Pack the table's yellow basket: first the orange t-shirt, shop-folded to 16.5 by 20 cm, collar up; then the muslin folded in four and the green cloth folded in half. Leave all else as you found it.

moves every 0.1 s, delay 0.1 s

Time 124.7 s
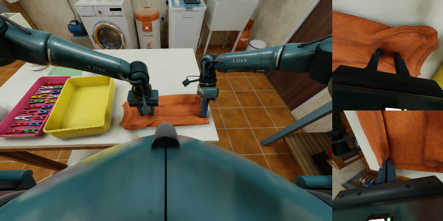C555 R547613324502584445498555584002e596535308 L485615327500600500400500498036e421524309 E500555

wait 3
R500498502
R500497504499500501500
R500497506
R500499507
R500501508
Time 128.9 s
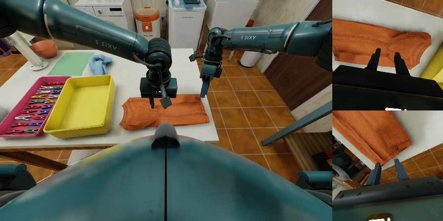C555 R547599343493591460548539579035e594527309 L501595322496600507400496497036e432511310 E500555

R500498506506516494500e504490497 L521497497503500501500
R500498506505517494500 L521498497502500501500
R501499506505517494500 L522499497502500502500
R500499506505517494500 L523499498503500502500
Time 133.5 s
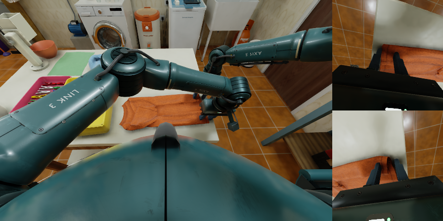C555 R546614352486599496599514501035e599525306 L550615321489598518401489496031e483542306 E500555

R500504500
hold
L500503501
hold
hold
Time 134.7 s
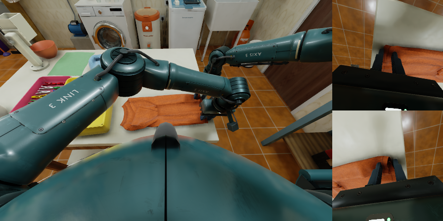C555 R547615352487599497599513501025e599525306 L550615321489598519401490496021e482542307 E500555

R498502499 L499502501500500500492
R501503500 L500503500500500500494
hold
R501504500
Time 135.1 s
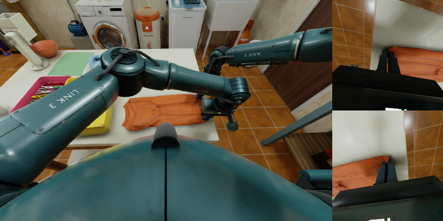C555 R546615352487599496599513502004e599526306 L549616321489598519401490496006e483542307 E500555

hold
R501504500500500500500 L500502500500500500490
hold
R501503500 L500503501
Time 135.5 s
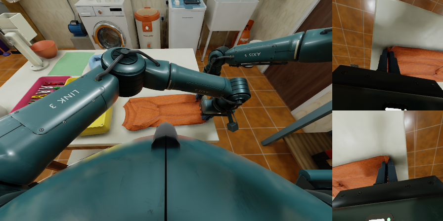C555 R546615352486599497599514502004e599526306 L549616321488597519401489496005e483542307 E500555

hold
hold
R501504500
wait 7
R501502500 L500501500
R501499500 L500499500
R500495500500500499500 L499495500
R498491500 L498491500
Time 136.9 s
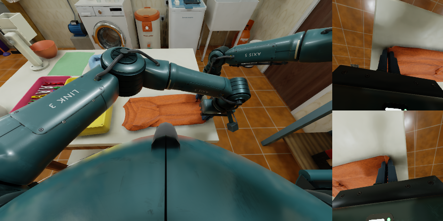C555 R546614352486599496599514502004e599526306 L549615321489597519401489496005e483542307 E500555

R496486500500500499500 L496486500
R494482500499500498500 L495484500499500499500
R493480500 L493481500
R491480500500500498500 L492480499
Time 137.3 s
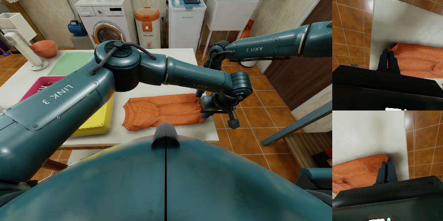C555 R545610352488599496599512502004e598522306 L548611321489597519401489496005e480539308 E500555

R489478500500500498500 L490479499500501499500
R487477499500500497500 L487478499500501498500
R484476499501500497500 L484477499500500497500
R481476499501500497500 L482476498500500497500
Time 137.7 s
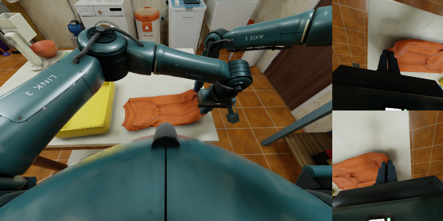C555 R540600351492600496600508501004e595517306 L544601321491598519400492497005e474533311 E500555

R480476498501499497500 L480476497500501497500
R479478499501499497500 L479478497499501497500
R477481498500500496500 L478481498499501496500
R476483498500500495500 L477483498500501495500
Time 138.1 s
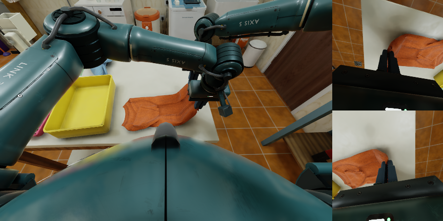C555 R532590351496600498600504502004e589511307 L536592320496598519400497498005e462527314 E500555

R475484498501500494500 L476484498500501495500
R475485499501500494500 L475486498500501495500
R478488499501500495500e472490502 L478489498500501495500
R481492499501500496500 L481492499500500496500
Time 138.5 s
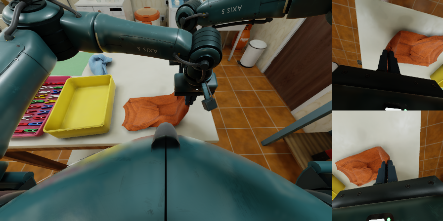C555 R522583350504600499600496502004e578507309 L526585319504598519400504499005e448524314 E500555

R487495499 L486495499499500498500
R491497499500500498500 L491497499
R496499500 L497498500500500499500
L499499500
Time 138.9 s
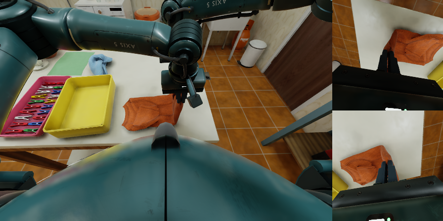C555 R516580350509600500600491501004e571505310 L519582319508598518400508500005e439523314 E500555

L500500500
hold
hold
hold
R497497500 L497498499500501499500
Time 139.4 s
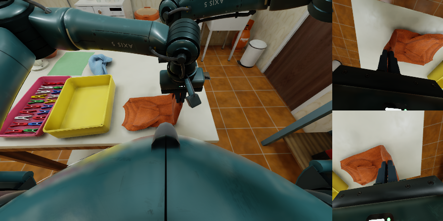C555 R516580350509600500600491502004e570505310 L519582319508598519400509499005e439523314 E500555

R493494499501499499500 L494495499
R490491499501499498500 L490492499500501498500
R489491499501500498500 L489491499500500498500
R488491499501500498500 L489491499500500498500
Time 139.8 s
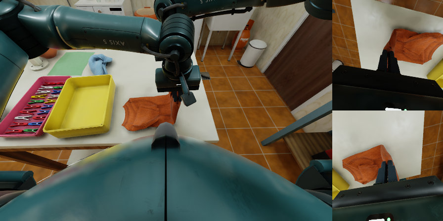C555 R513578349511599501599489502004e568504309 L516579319511598519401511501005e435523313 E500555

R489490499501500498500 L489491499500501498500
R490491499501500498500 L490492498500501498500
R491493499 L492493498
R495496499 L495496499500500499500
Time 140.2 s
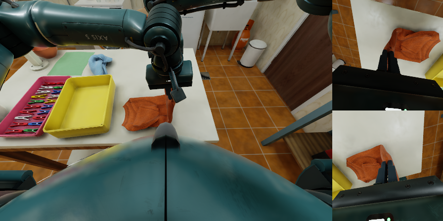C555 R508574349513599502599487502004e563502309 L512576318513597519401513501005e429522312 E500555

hold
hold
hold
L501500500
R502500501 L502500500 B500502500
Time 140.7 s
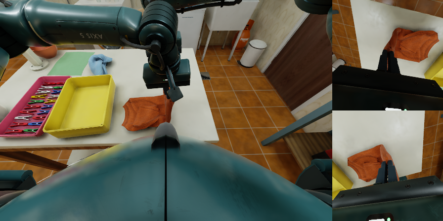C555 R507573349513599502599487502004e562502309 L511575318514597519401514501005e427522311 E500555

R504500501 L504500500 B500504500
R506500500 L506500501 B500506500
R508500500 L508500501 B500508500
R511500501 L511500500 B500510500
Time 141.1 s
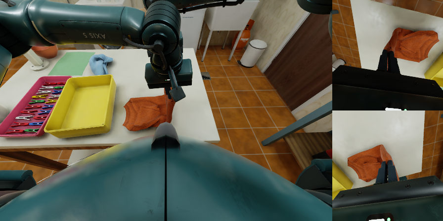C555 R508573349513599502599487502004e563502309 L512575318514597519401514501005e429521312 E500555

R512500501500499499500 L512500500 B500512500
R513500500 L513500500 B499514500
R514500500 L514500500 B499515500
R515499501 L516500500 B500516500
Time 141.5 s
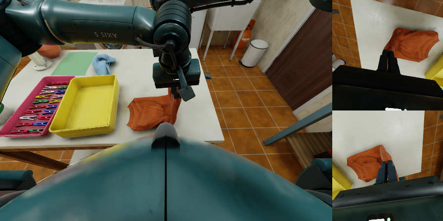C555 R514573349514599502599486502004e567501308 L517575318514597519401514501005e434521313 E500555

R516499501 L517500501 B500516500
R517500501 L516500502 B500516500
R516500500 L515500500 B499516500
R515500500 L515500500 B499515500
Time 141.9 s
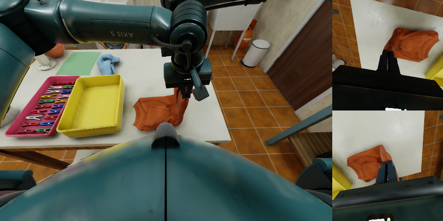C555 R520573349514599502599486502004e573501307 L524575319514597519401514501005e441521314 E500555

R514500501 L514500500 B500514500
R513500501 L513500500 B500513500
R512501501 L512500501 B500512500
R509500500 L510499500 B500510500
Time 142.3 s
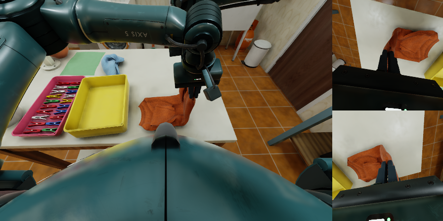C555 R526573349514599502599486502004e578500306 L530575319514597519401514501005e446521314 E500555

R507499500 L508499500 B500508500
R506500500 L505500500 B500505500
L503500501 B500503500
R501500500 L501500500
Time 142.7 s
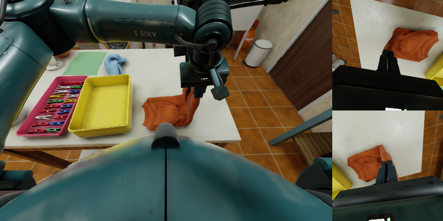C555 R530573349514599502599486502004e580500306 L533575319514597519401514501005e450521314 E500555

hold
hold
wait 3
R497500500 L497500500
R494501499500500499500 L494501499500500499500
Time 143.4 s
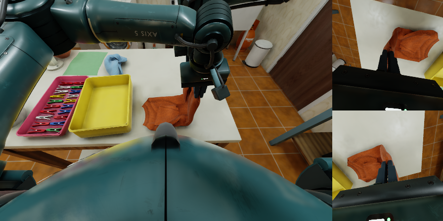C555 R530573349514599502599486502004e580500306 L533575319514597519401514501005e450521314 E500555

R489502499501500498500 L489502499500500498500
R485503498501500497500 L485503498501500497500
R480505498502500496500 L480505497501501496500
R477507497502501496500 L477507497501501496500
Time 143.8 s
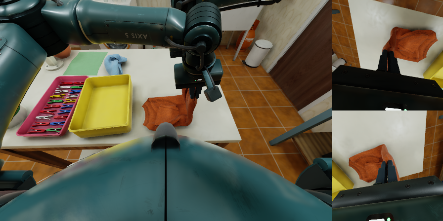C555 R526574349516599503599484502004e576500307 L529576318516597520401516501005e445522314 E500555

R475509497502501495500 L475509497500501496500
R474511497502500495500 L475511497500501495500
R474513497502500495500 L475513497501501495500
R475515497502500495500 L475515497501501495500
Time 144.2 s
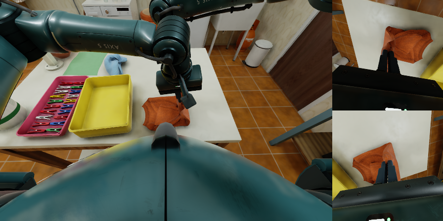C555 R516578348523597505597477501004e564502309 L519579317523595520403523503005e431526313 E500555

R476518497502500495500 L475518497501501495500
R476521497502500495500 L476521497500501495500
R478523497501501495500 L478522497500501495500
R480522497501501495500 L480523498501501495500
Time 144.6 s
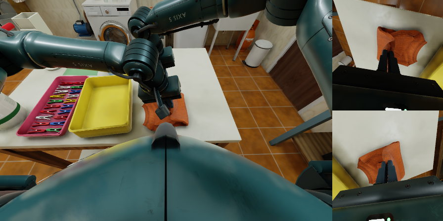C555 R505585347530595508595470500004e551507310 L509586316530593521405530505005e417532308 E500555

R482523497502500496500e479527503 L482524498501501496500
R484524497502500497500e485534505 L483524497501500497500
R486524498501500497500e484531502 L485523498501500497500
R488523499501500497500e483526499 L487523498501501497500
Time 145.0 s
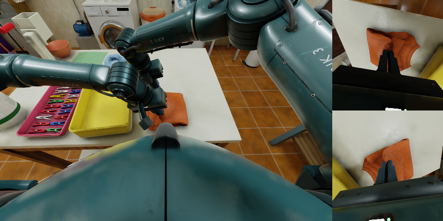C555 R497595346536593510593464499004e542518311 L501596315536591522407535506005e406539302 E500555

R491521499e489522499 L490521499501501498500
R494518499501501499500e493518499 L493518499
R496514500e495514499 L496514500
R497510500e497513500 L498511500
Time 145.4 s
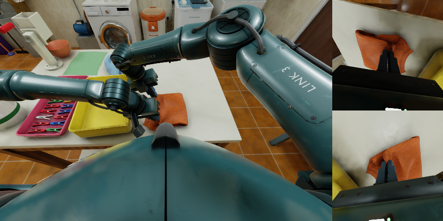C555 R493603345539592510592461498004e536528310 L497605314538589523408538508005e401544298 E500555

R498507499e498511501 L499507500
R500504500e501508501 L499504500
R501502500
L500501500
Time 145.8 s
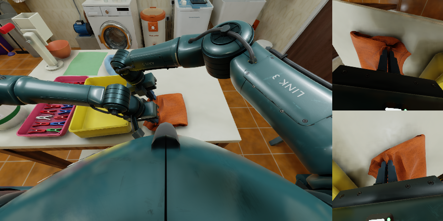C555 R492607345539592511592461497004e536532310 L496608314538589523408538508005e400546297 E500555

hold
hold
R498500500500500499520 L498500500500500499519
R496499500 L496499500
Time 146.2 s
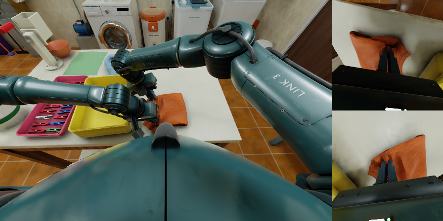C555 R492607345539592511592461497004e536532311 L496608314538589523408538508008e400546297 E500555

R494499499 L494499500
R494499499 L494499499
R496500499 L496499499
hold
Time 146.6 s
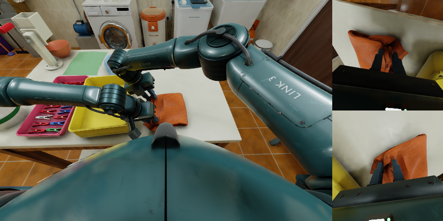C555 R490606345539591511592461497024e534533310 L494608314539589523408538508024e398545295 E500555

R500500500
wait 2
R499500500500500501500 L499500500500500501500
R498500500 L498500500
R497500500499500501500 L497500500500500501500
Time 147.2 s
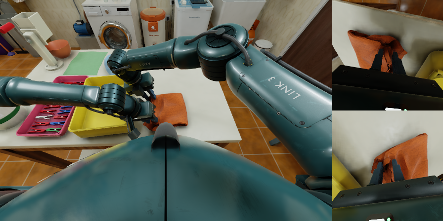C555 R490606345539592511592461497024e533533309 L493608314538589523408538508024e398545295 E500555

R495500500499500501500 L495500499500499501500
R494499500500500502500 L494500499500499502500
R493499499500499503500 L493499499500500503500
R493499499500499503500 L494499500500500503500
